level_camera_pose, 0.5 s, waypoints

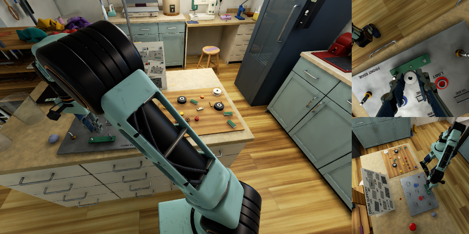R -357 496 378, 1 100 0, -99 1 11, 28. Base. Camera 611, 0 74 67, 100 0 0
R411624344501600500401501511028 B500500500

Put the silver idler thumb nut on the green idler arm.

R400632343500600500400500500020
